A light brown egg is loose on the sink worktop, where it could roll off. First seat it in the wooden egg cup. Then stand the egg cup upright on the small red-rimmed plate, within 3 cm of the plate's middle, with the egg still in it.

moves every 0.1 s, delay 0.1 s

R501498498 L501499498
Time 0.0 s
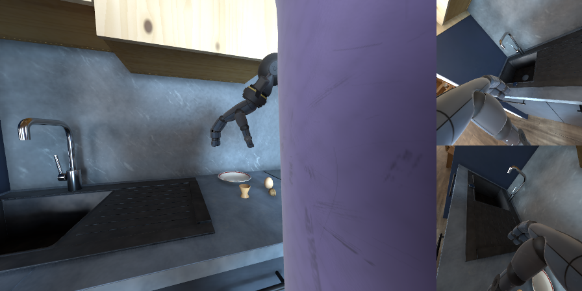C506 R510508347500600499413500549083t517489604i526592607m507592607e592505332 L451487270501600500587499451083t517511604i526408607m507408607e432448193 E440506

R500501499e498505501 L500502498e497509503
R500508499e494516501 L500508499e493526507
R500517499e491528501 L499517499e490540511
R500523499e490534500 L499524499e490546512
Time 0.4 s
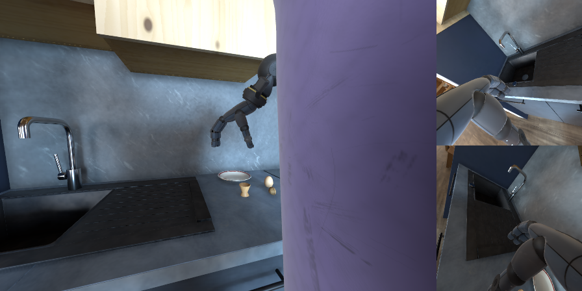C506 R509512349500600499413500549083t517489604i526592607m507592607e589511334 L450491271501600499587499451083t517511604i526408607m507408607e428457197 E440506

R500525499e491535500 L500525499e491545511
R501523498e491533500 L501524498500500500500e492542511
R502521498e492531501 L501521498e494540510
R501520498e492529501 L501520498e495540511
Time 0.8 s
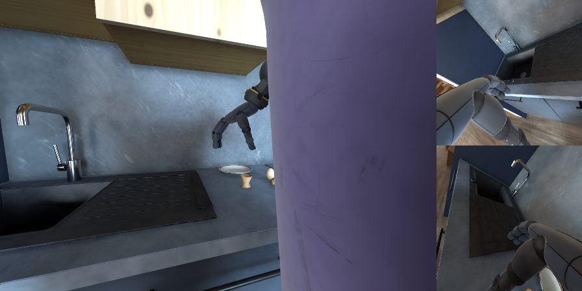C506 R513514348500600499413500550083t517489604i526592607m507592607e591516332 L454494271501600499587499450083t517511604i526408607m507408607e428464200 E440506

R501517498e491527503 L501517498e496538512
R502508499e491519505 L501509498e498525509
Re494509503 L502502498
hold
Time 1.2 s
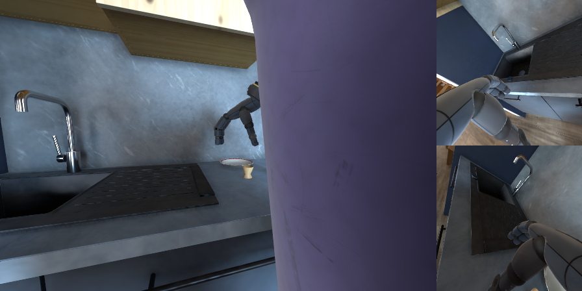C506 R511507348500600499413500549083t517489604i526592607m507592607e585513334 L452486271501600499587499451083t517511604i526408607m507408607e425465204 E440506

hold
hold
hold
R500499498 E543500
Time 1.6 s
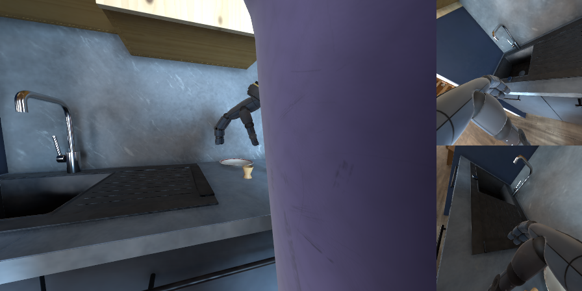C505 R511506348500600499413500549083t517489604i526592607m507592607e584514334 L452486271501600499587499451083t517511604i526408607m507408607e425464205 E440506

hold
hold
hold
hold
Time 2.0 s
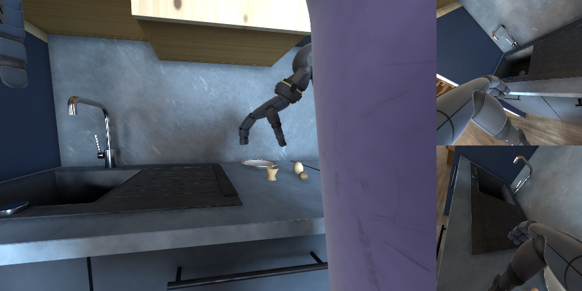C505 R530506346500600499421500561083t517489604i526592607m507592607e601513321 L460486278501600499579499438083t517511604i526408607m507408607e424464217 E448506

hold
R507500505500504501500t500510501i500489500m500489500e505500496
R515502513500507501500t500511501i500488500m500488500e509502492
R524504522499509502500t500508501i500488500m500488500e509506489
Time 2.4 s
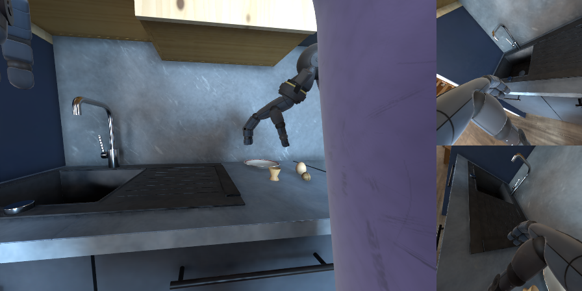C505 R535507348499600499425500567072t517496606i526584607m507584607e604514318 L461486279501600499578499437083t517511604i526408607m507408607e424464218 E448506

R530504528499510502500t500505500i500496500m500496500e512505487
R535506533499510502500t500504500i500498500e511505487
R537506535500510502500t500513501i500493500m500497500e506506490
R538506536499511502500t500504501i500497500m500498500e503506493 L500499498
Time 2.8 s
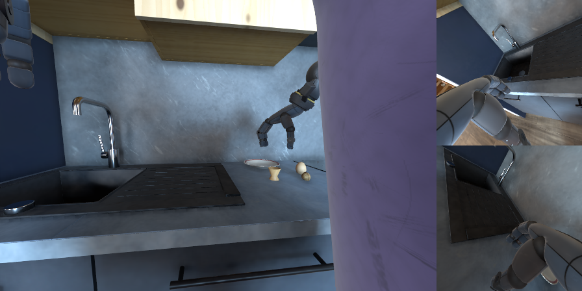C505 R547510360496600497434499576062t517501606i526580607m507580607e607516314 L461486279501600499578499437083t517511604i526408607m507408607e424464218 E448506

R538506536499512502500t500510500i500491499m500495499e502503496
R538506535500513502500t500495499i500501500m500501500e502500498
R537506535500513503500
R538506536499512503500
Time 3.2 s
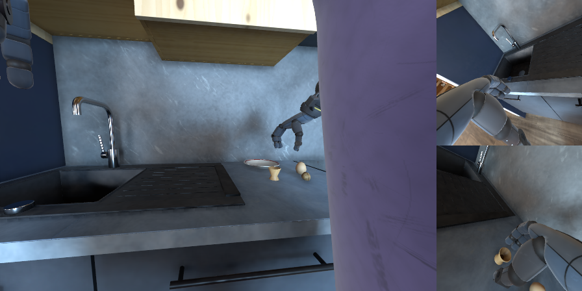C505 R565514378491600497451498587055t517505606i526576607m507576607e608518311 L461486279501600499578499437083t517511604i526408607m507408607e424464218 E448506

R538506536499512502500t500497500
R538506536500512502500
R537505535500512502500
R536505534500511502500
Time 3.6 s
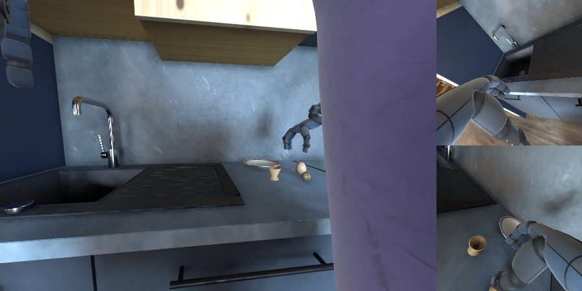C505 R582517394487599496467499594059t517502606i526577607m507577607e608514314 L461486279501600499578499437083t517511604i526408607m507408607e424464218 E448506

R535505532500511502500
R530504528499511502500
R524502522500509501500
R517501515500507501500
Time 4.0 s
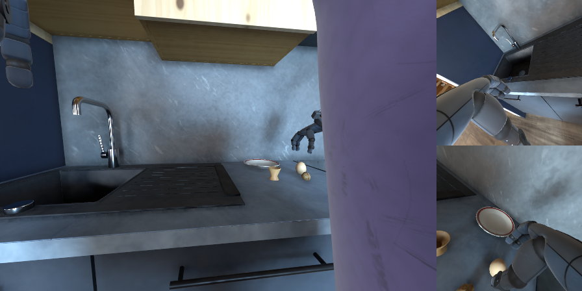C505 R595520406484599497481500598059t517502606i526577607m507577607e607508319 L461486279501600499578499437083t517511604i526408607m507408607e424464218 E448506

R511500509500505501500
R506499505
hold
hold
